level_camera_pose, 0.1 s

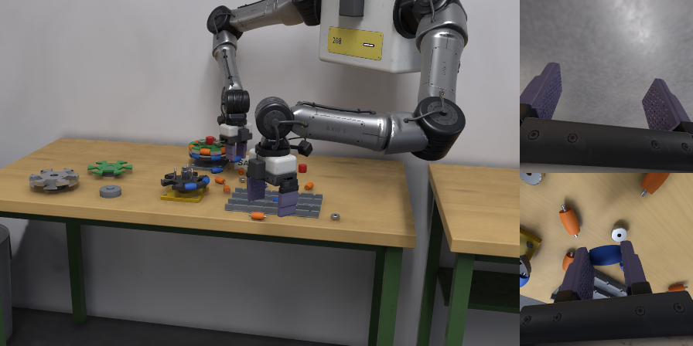R -64 553 1895, 0 100 0, 75 0 66, 33. L 33 435 1162, 0 100 0, 57 0 -82, 94. Base. Camera 645, 1 31 95, 100 -2 0
R484638724500600500575500566033 L508609541500600500557500418094 B500500500

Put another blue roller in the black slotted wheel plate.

R471637718500600500582500558022 L508609540
